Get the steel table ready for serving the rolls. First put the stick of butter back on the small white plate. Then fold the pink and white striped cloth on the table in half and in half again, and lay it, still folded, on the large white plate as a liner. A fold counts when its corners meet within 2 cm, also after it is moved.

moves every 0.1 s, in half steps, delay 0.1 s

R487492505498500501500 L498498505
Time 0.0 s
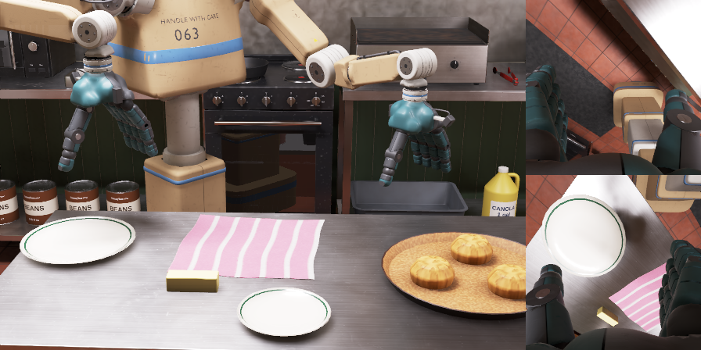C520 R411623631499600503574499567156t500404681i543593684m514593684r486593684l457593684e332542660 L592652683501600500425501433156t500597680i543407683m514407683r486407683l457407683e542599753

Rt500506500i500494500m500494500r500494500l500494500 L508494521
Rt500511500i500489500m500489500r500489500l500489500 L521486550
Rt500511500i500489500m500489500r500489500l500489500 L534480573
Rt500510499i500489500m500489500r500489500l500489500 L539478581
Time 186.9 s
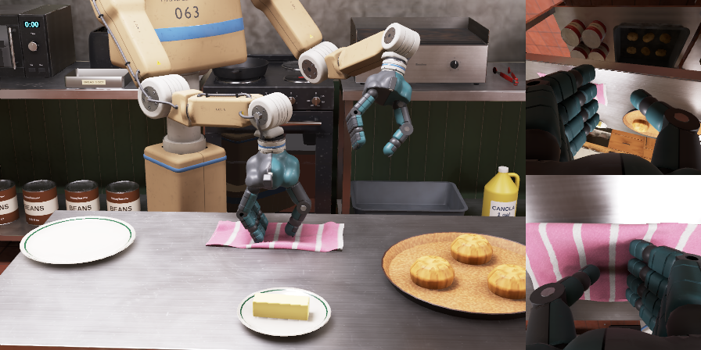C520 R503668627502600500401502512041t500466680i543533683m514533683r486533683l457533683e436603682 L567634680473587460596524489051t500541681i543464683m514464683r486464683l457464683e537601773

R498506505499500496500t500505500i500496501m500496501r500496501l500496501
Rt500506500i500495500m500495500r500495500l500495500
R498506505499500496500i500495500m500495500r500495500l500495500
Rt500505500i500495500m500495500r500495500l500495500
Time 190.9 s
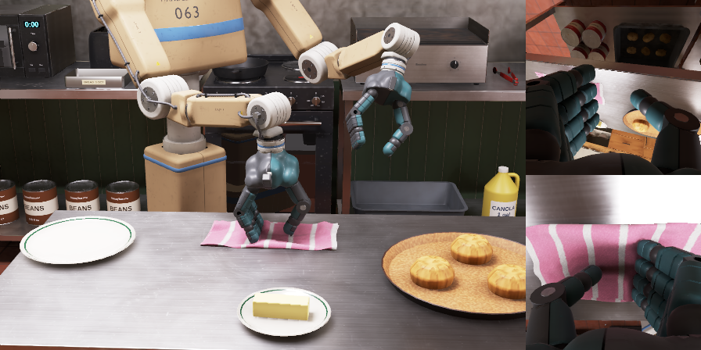C520 R503668627503600500401503513045t500472678i543542682m514542682r486542683l457542682e435603682 L567634680473587460596524489051t500541681i543464683m514464683r486464683l457464683e537601773

R497504503499500498500t500501501
Rt500497503
Rt500495504i500499501m500499501r500499501l500499501
R498504505t500495503 L496498501
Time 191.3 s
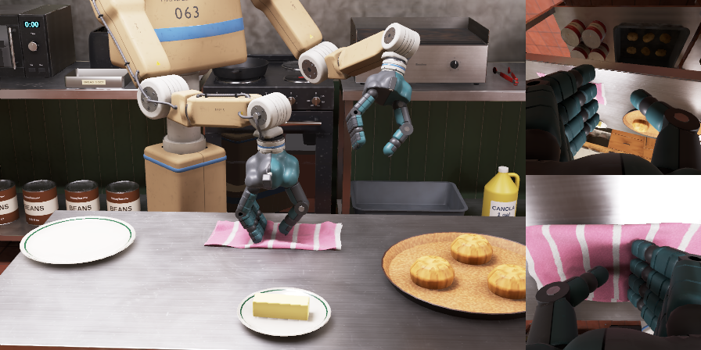C520 R503668626503600500401503513032t500478677i543536682m514536682r486536682l457536682e436603682 L568634680473587460596524489051t500541681i543464683m514464683r486464683l457464683e537601773

R498504505500500500500
hold
hold
Rt500498501
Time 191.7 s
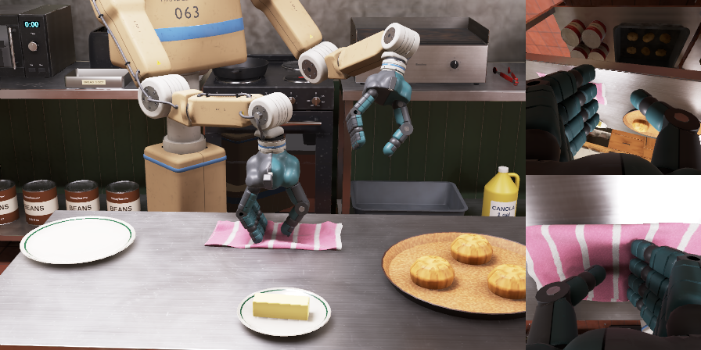C520 R503668626502600500401502513035t500474679i543536683m514536683r486536683l457536683e436603682 L567634680473587460596524489051t500541681i543464683m514464683r486464683l457464683e537601773

R498504505497498499500
R498506505499498503500
R498506505500500506500
hold
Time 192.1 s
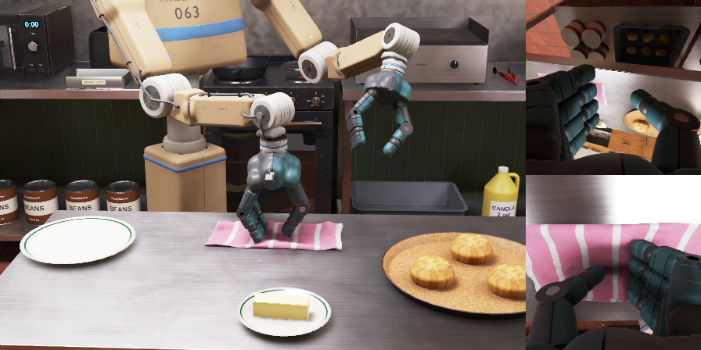C520 R503668627500600500401500512036t500473680i543535683m514535683r486535683l457535683e437602682 L567634680473587460596524489051t500541681i543464683m514464683r486464683l457464683e537601773

hold
hold
R498492505
R500482504
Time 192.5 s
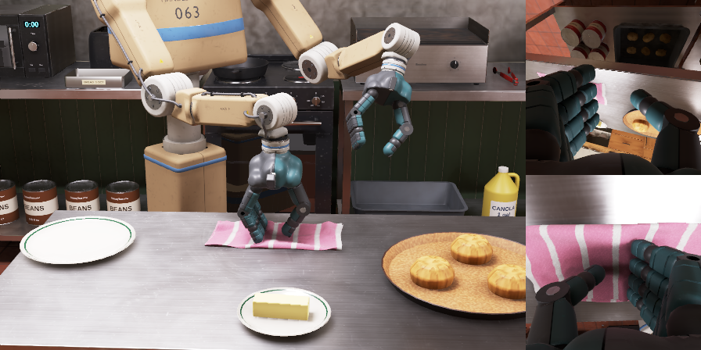C520 R503668627499600500401499512036t500473680i543536683m514536683r486536683l457536683e438601682 L567634680473587460596524489051t500541681i543464683m514464683r486464683l457464683e537601773

R499482503
R497488503t500488500
Rt500483500i500505500m500505500r500505500l500505500
R498500505t500485500
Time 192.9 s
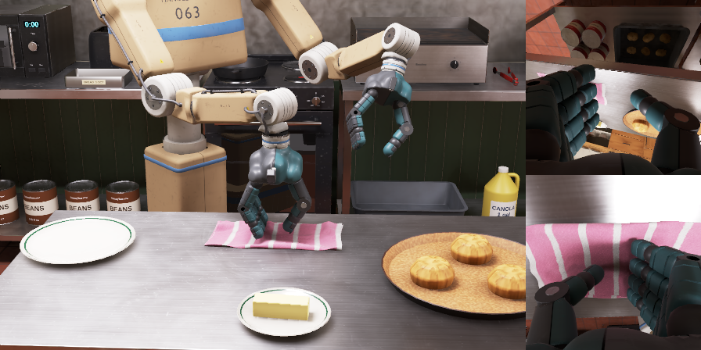C520 R504665627499600500401499512040t500470680i543536683m514536683r486536683l457536683e438602682 L567634680473587460596524489051t500541681i543464683m514464683r486464683l457464683e537601774

R498504505
R497504503
R497508503
R497510503
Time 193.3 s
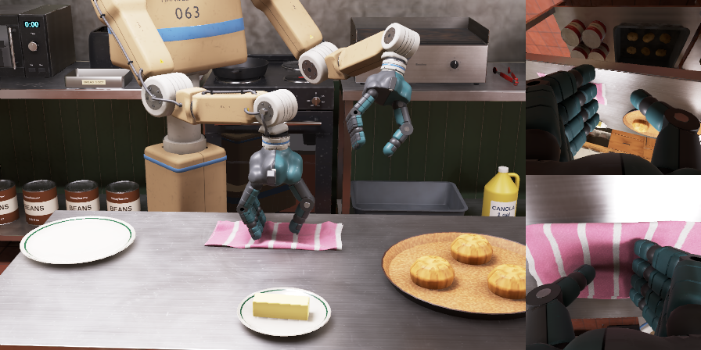C520 R504666627499600500401499512056t500458680i543540683m514540683r486540683l457540683e438602682 L567634680473587460596524489051t500541681i543464683m514464683r486464683l457464683e537601774

R497510503t500499500
R497510503
hold
hold
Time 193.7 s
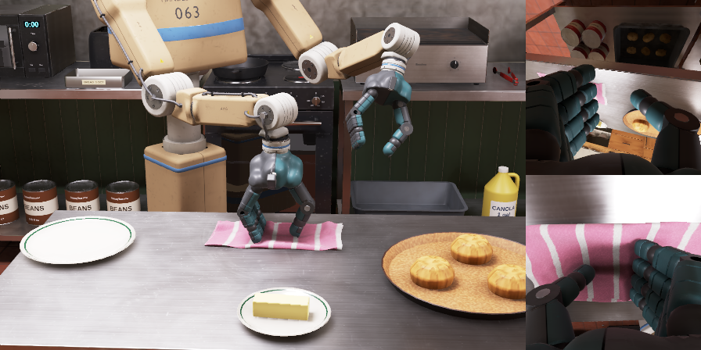C520 R504668627499600500401499512057t500457680i543540683m514540683r486540683l457540683e438601682 L567634680473587460596524489051t500541681i543464683m514464683r486464683l457464683e537601774

Rt500499500
hold
hold
R497506503499500503500
R498506505500500506500t500498500
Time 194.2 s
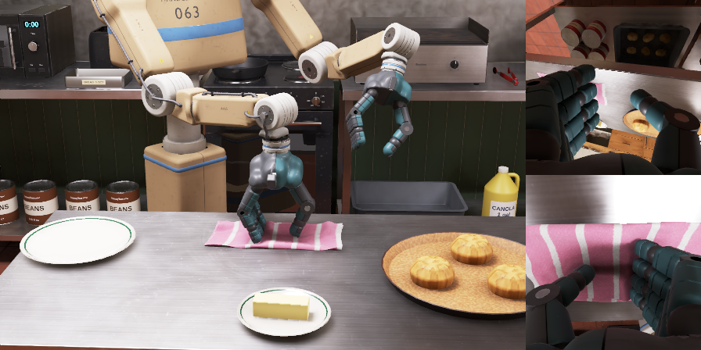C520 R504668627499600500401499512057t500457680i543541683m514541683r486541683l457541683e438601681 L567634680473587460596524489051t500541681i543464683m514464683r486464683l457464683e537601773

R496506506500500506500
Rt500497501
hold
hold
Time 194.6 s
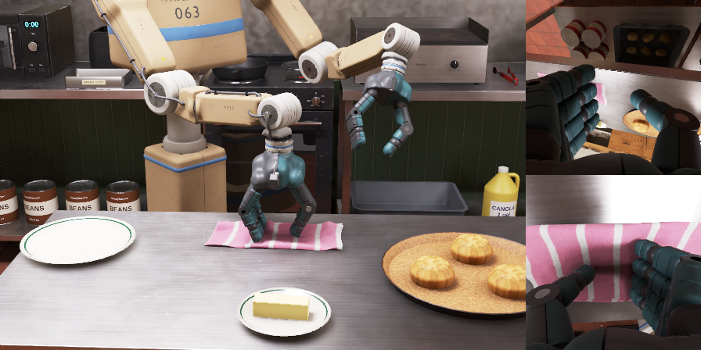C520 R504668627496600500401496512057t500458680i543541683m514541683r486541683l457541683e440600681 L568634680473587460596524489051t500541681i543464683m514464683r486464683l457464683e537601773

R493508505500500500500t500504501i500495500m500495500r500495500l500495500
R493508505501500497500
R493508505501500497500
Rt500505500i500495500m500495500r500495500l500495500
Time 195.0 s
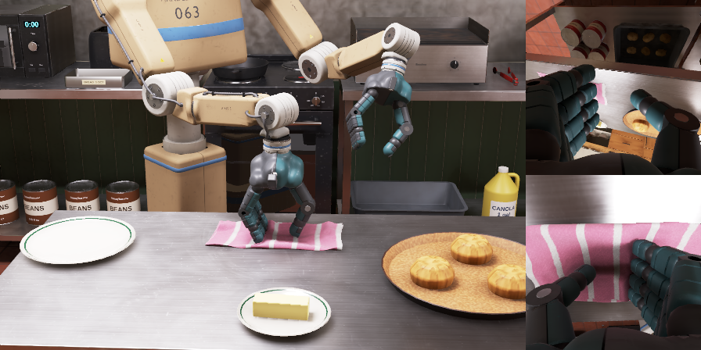C520 R504668627499600500401499513052t500459680i543537683m514537683r486537683l457537683e439601681 L567634680473587460596524489051t500541681i543464683m514464683r486464683l457464683e537601773

Rt500505500i500495500m500495500r500495500l500495500
Rt500505500
Rt500505500i500495500m500495500r500495500l500495500
Rt500505500i500496500m500496500r500496500l500496500
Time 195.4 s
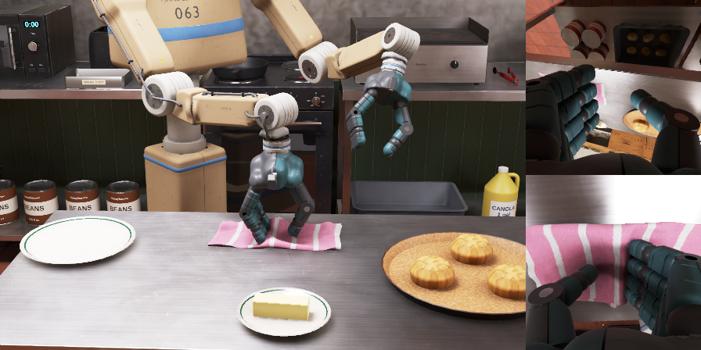C520 R504668627499600500401499512044t500463680i543532683m514532683r486532683l457532683e438601681 L567634680473587460596524489051t500541681i543464683m514464683r486464683l457464683e537601773

Rt500505500i500496500m500496500r500496500l500496500
Rt500505500i500496500m500496500r500496500l500496500
Rt500505500i500496500m500496500r500496500l500496500
Rt500505500i500496500m500496500r500496500l500496500
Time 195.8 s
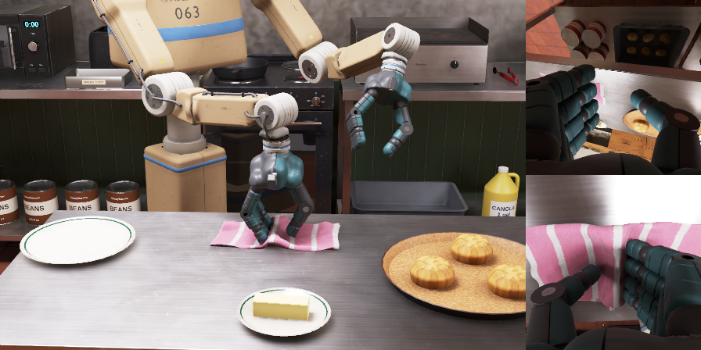C520 R504668626499600500401499513035t500467680i543528683m514528683r486528683l457528683e438601681 L567634680473587460596524489051t500541681i543464683m514464683r486464683l457464683e537601773

Rt500505500i500496500m500496500r500496500l500496500
Rt500505500i500496500m500496500r500496500l500496500
Ri500496500m500496500r500496500l500496500
Rt500504500i500496500m500496500r500496500l500496500
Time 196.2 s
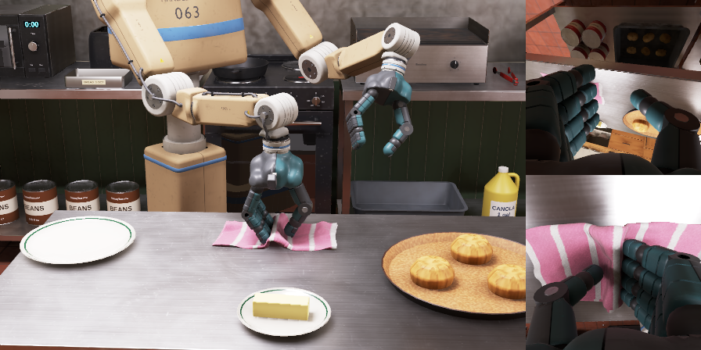C520 R504668627499600500401499513026t500471680i543523683m514523683r486523683l457523683e438601681 L567634680473587460596524489051t500541681i543464683m514464683r486464683l457464683e537601773

Rt500504500i500496500m500496500r500496500l500496500
Ri500496501m500496501r500496501l500496501
Rt500504501i500496501m500496501r500496501l500496501
Ri500496500m500496500r500496500l500496500
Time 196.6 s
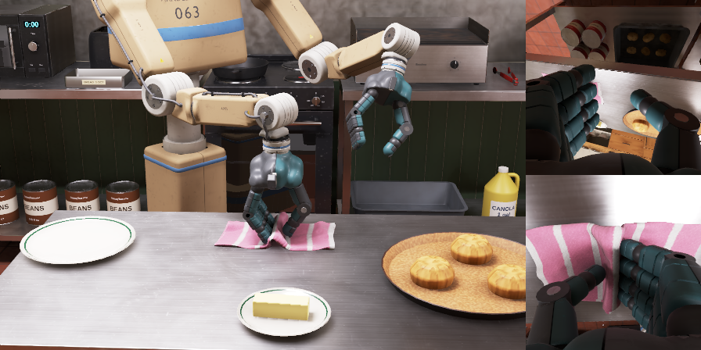C520 R504668627499600500401499513018t500475680i543518683m514518683r486518683l457518683e438601681 L567634680473587460596524489051t500541681i543464683m514464683r486464683l457464683e537601773

Rt500504500i500495500m500495500r500495500l500495500
Rt500505500i500495500m500495500r500495500l500495500
Ri500495500m500495500r500495500l500495500
Rt500504500i500495500m500495500r500495500l500495500
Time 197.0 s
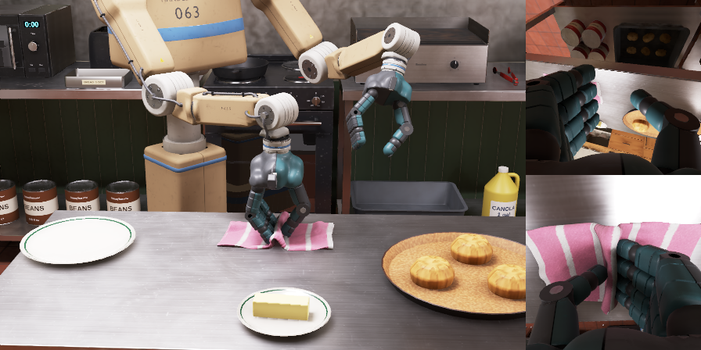C520 R504668627499600500401499513009t500479680i543513683m514513683r486513683l457513683e438601681 L568634680473587460596524489051t500541681i543464683m514464683r486464683l457464683e537601773

Rt500504500i500495500m500495500r500495500l500495500
Ri500496500m500496500r500496500l500496500
Rt500504500i500496500m500496500r500496500l500496500
Ri500496500m500496500r500496500l500496500
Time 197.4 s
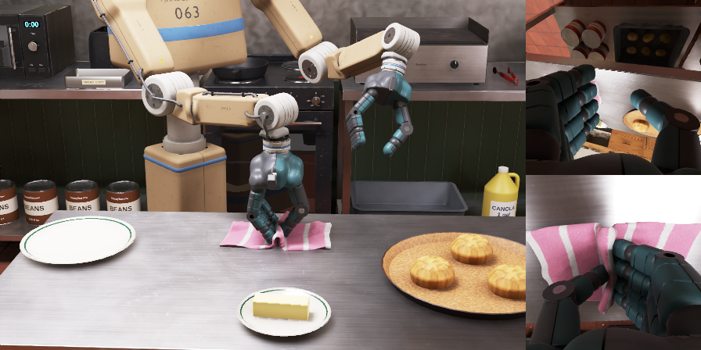C520 R504668627499600500401499513000t500482680i543508683m514508683r486508683l457508683e438601681 L567634680473587460596524489051t500541681i543464683m514464683r486464683l457464683e537601773

Ri500496500m500496500r500496500l500496500
Rt500504498i500498499m500498499r500498499l500498499
Rt500513495i500495498m500495498r500495498l500495498
R493504505t500521490i500491496m500491496r500491496l500491496
R493488505497500493500t500522490i500491496m500491496r500491496l500491496 L498494501498500501500
R493468503497498482500 L496490501495502504500
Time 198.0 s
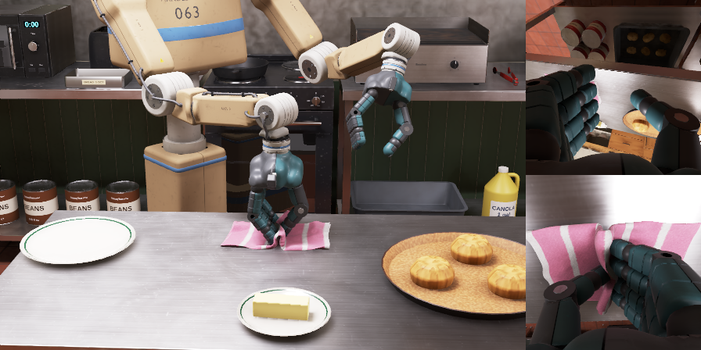C520 R504668627499600500401499513000t500484679i543505683m514505683r486505683l457505683e438601681 L568634679473587460596524489051t500541681i543464683m514464683r486464683l457464683e537601773

R493452503496498474500 L495484504493504509500
R493448503496498467500 L496480506492504512500
R493452505497498465500 L497474503488504513500
R493454503497496465500 L498470501485506516500
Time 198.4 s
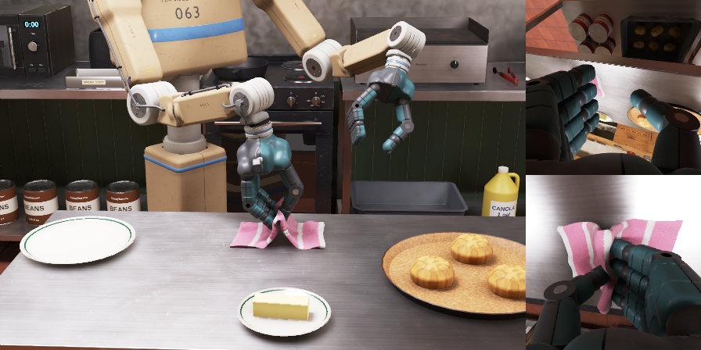C520 R503658627521598497403521511000t500484679i543505683m514505683r486505683l457505683e428608685 L567630680466583456594530484051t500541681i543464683m514464683r486464683l457464683e540600775

R494454502497496465500 L501470502484508519500
R496450500498494467500 L499470503484508519500
R494444502499490468500 L498470501483506517500
R494438502499486468500 L498470501485504516500
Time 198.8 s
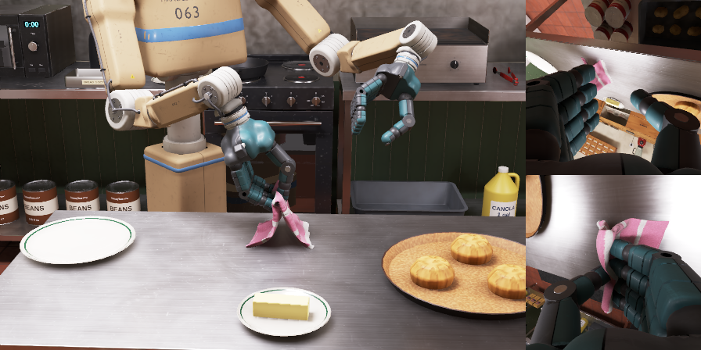C520 R503647627545589497411545507000t500484679i543505683m514505683r486505683l457505683e415612685 L567624679452571449588541475051t500540681i543464683m514464683r486464683l457464683e545597779

R494438500499482470500 L497474503487504516500
R493438498501480474500 L497478503488504513500
R493446498500482478500 L497484503490502508500
R496456500500486483500 L498490501493502505500
